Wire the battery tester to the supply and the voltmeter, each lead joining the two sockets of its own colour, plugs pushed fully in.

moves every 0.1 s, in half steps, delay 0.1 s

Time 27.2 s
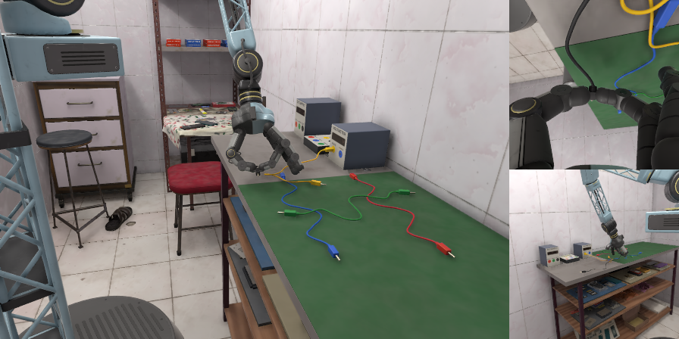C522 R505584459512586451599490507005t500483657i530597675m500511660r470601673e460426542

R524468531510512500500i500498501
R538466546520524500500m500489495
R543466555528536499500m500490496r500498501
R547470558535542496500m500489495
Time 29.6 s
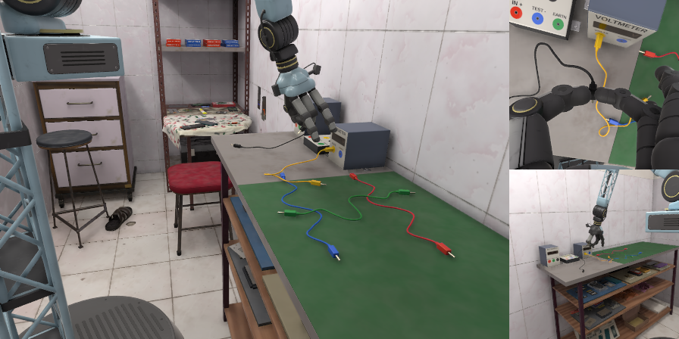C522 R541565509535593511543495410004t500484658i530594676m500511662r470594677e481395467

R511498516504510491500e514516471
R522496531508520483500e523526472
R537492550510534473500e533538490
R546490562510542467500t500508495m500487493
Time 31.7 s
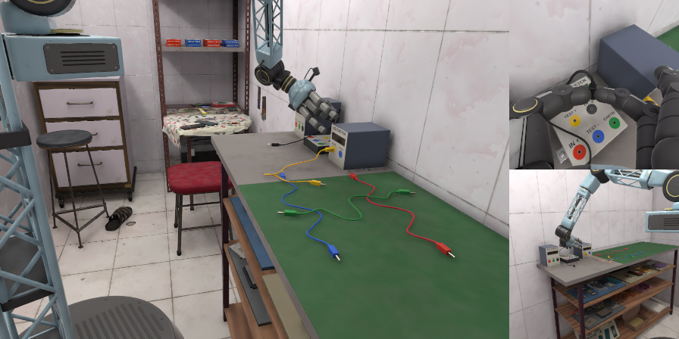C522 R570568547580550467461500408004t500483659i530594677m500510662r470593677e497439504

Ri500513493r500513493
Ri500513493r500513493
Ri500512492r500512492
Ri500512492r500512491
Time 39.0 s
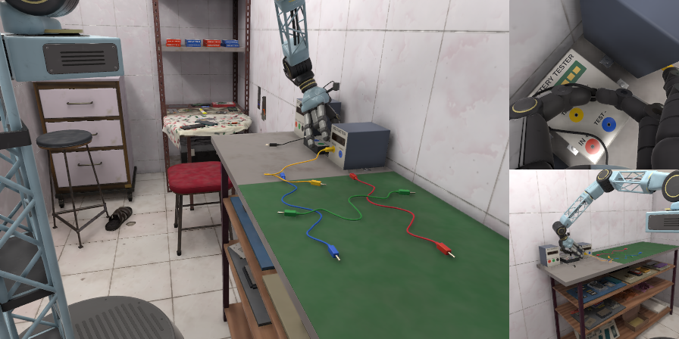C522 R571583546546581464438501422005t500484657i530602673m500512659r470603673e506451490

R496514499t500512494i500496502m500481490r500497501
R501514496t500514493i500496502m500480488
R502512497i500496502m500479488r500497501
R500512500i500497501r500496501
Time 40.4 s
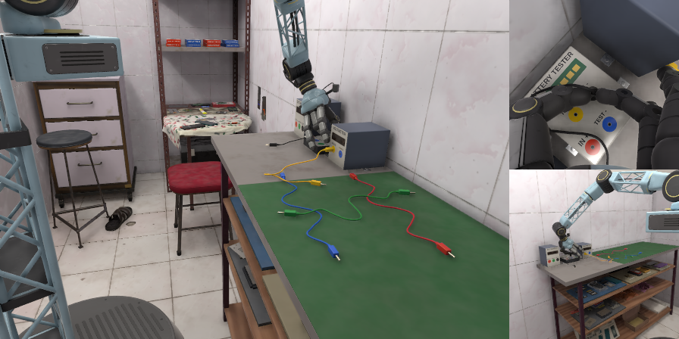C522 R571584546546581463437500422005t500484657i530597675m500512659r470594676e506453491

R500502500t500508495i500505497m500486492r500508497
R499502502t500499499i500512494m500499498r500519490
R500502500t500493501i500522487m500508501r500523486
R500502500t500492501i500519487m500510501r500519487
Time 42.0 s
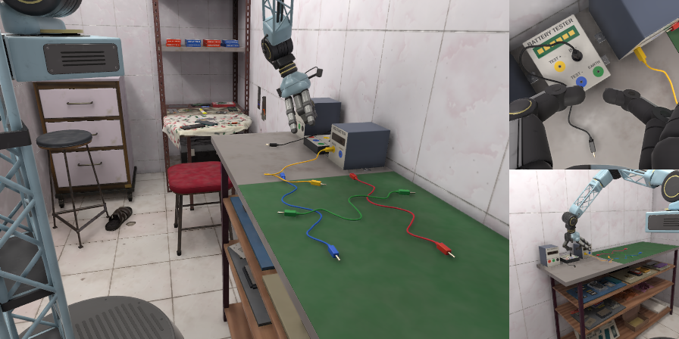C522 R551571543545588485472499404023t500476658i530624657m500522660r470625657e502429472

R468492459502448521500
R471492456499448522500
R474494455496448522500
R478494456496450519500e494496425
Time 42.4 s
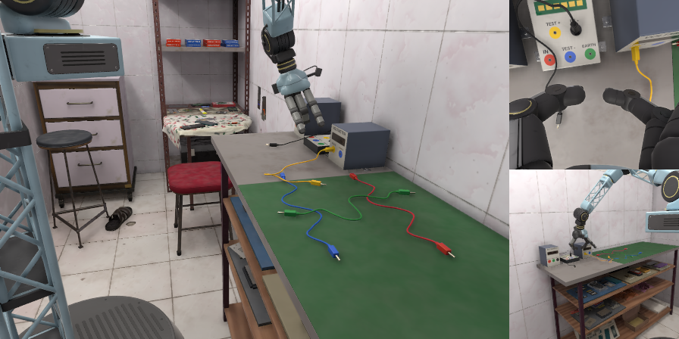C522 R544569534534594501511497401023t500476658i530624657m500522660r470625657e500421454

R480496457494452518500e497504425
R479498454493454520500e500520420
R481496456491452518500e500524427
R482496454488450516500e499520439
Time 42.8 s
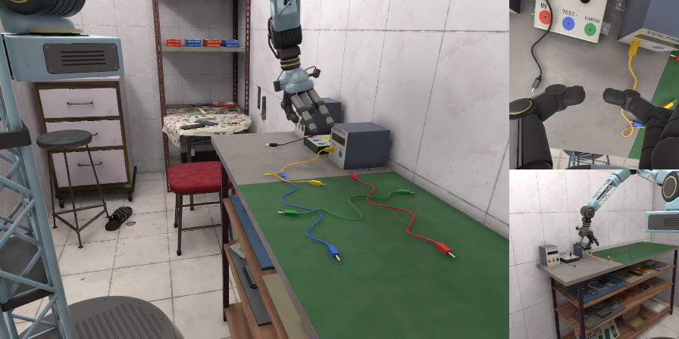C522 R539568525520598506547496412023t500476658i530624657m500522660r470625657e500422439

R482498454486448515500
R483498452485448514500
R485498451486448512500
R487500450484448511500
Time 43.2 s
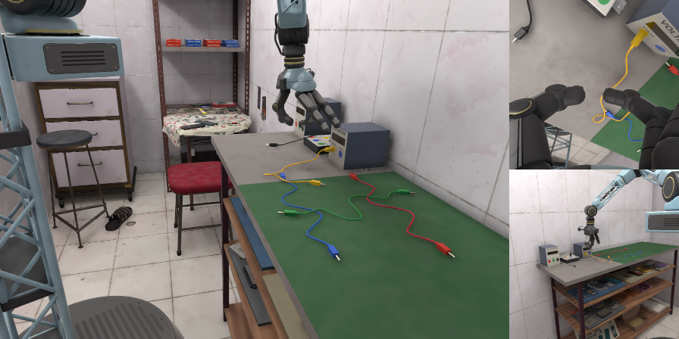C522 R535567514509600502577494437023t500476658i530624657m500522660r470625657e499425428

R489500449481448508500
R489502452481450506500
R489502452481450506500
R493502450480448503500
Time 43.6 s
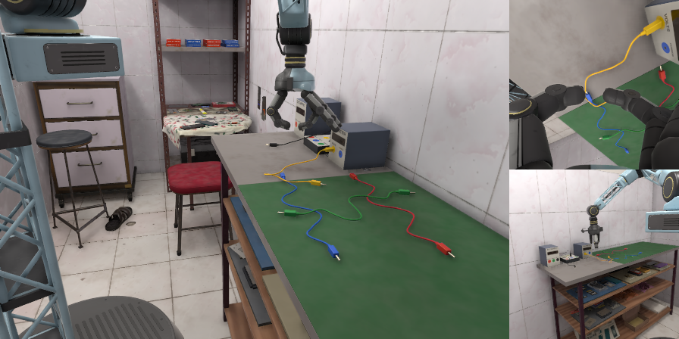C522 R532567503505600492596493472023t500476658i530624657m500522660r470625657e498426424

R496504449480448500500
R496506449480450497500
R497506450481450496500
R499510449482448494500e493486500
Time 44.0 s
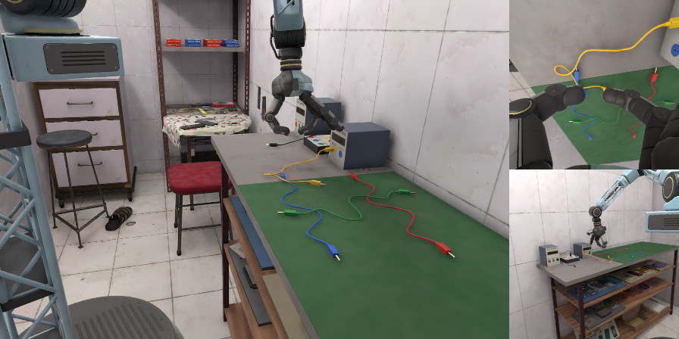C522 R532568492510597480599492511023t500476658i530624657m500522660r470625657e497423424

R502512451482448494500e494490495
R505514451482450491500
R509516454484450488500
R513520457485448486500e496498492
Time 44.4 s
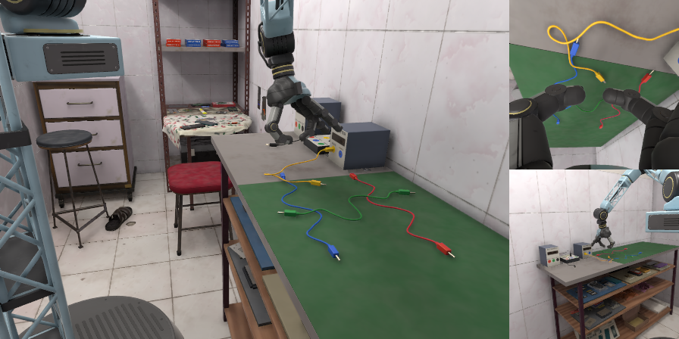C522 R533571480525593474586491550023t500476658i530624657m500522660r470625657e495420424

R518526459488448486500e499510484
R526534465489450484500e505524476
R535540474491452486500e510536473
R538542486494464488500
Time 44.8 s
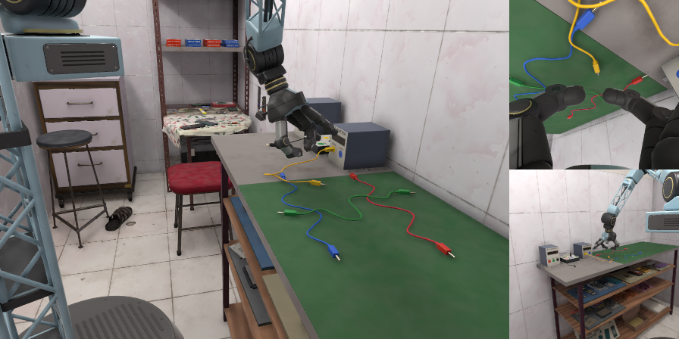C522 R537576472544587479559489580023t500476658i530624657m500522660r470625657e495422420

R538540496497480490500
R526534502499492494500
R512522501
R502510501500500500500
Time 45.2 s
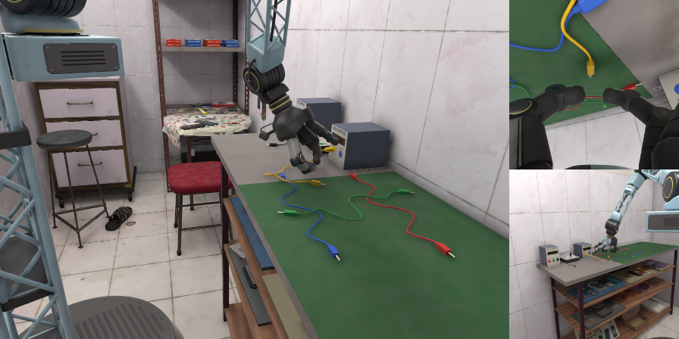C522 R545585471553583485543489590023t500476658i530624657m500522660r470625657e499430418

hold
hold
R498500499
hold
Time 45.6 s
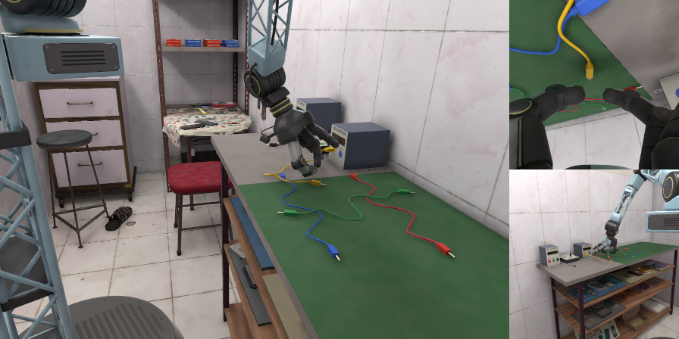C522 R545586471553583485543489590023t500476658i530624657m500522660r470625657e499431419

R500508500500498500500e502510491
R502518501
R504528498500496500500
R504536498500494500500
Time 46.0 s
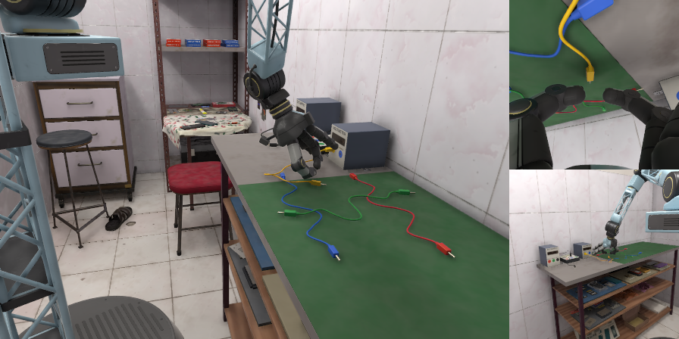C522 R545588470553584486542489590023t500476658i530624657m500522660r470625657e500433418

R501536498e510538490
R500530500501498498500
R500520500
R500514500
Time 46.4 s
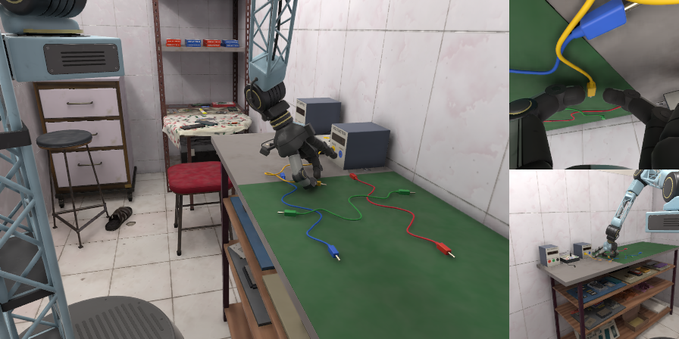C522 R546596470554583487540488591023t500476658i530624657m500522660r470625657e502440416

hold
hold
Rt500498503
Rt500497503
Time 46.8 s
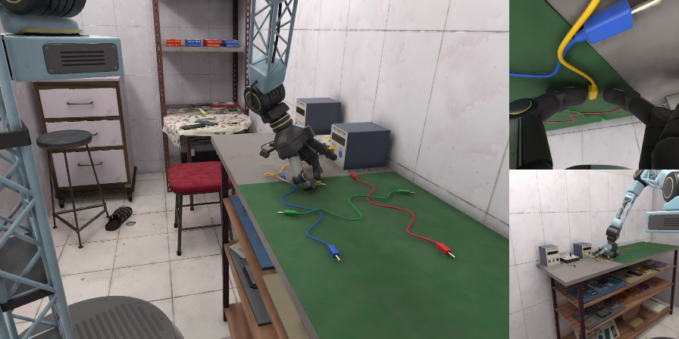C522 R546596470554583487539489591021t500477656i530624657m500522660r470625657e502441417

R496508505t500501502m500496500
R494504508t500502502m500495500
Rm500495500
Rt500502502m500495500
R499506502t500502502m500495500
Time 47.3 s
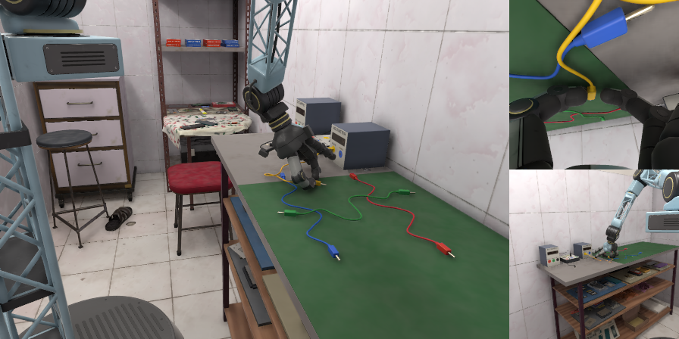C522 R545596471554583487539489591015t500479656i530624657m500518660r470625657e502441417

Rt500502502m500495500
Rt500503501m500495500
R500504503t500498501m500499500
R500500503t500504499i500497503m500491495r500496503
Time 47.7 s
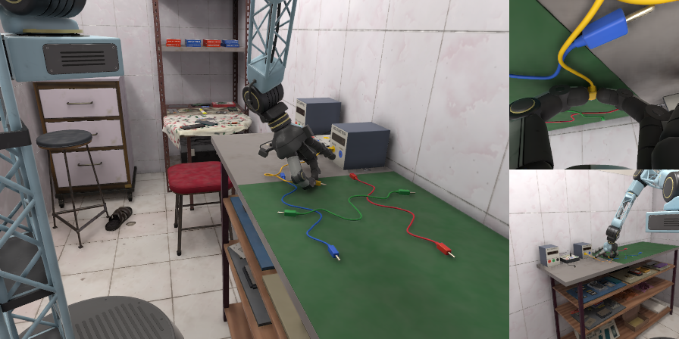C522 R545596470554583487539489591008t500481657i530624657m500513660r470625657e502441417

R500492503t500509496i500493506m500483490r500493506
R500482503t500513494i500493506m500479487r500493506
R500472500t500511495i500492506m500483490r500492506e491476498
R498468499t500508497i500492506m500488494r500492506e488472496
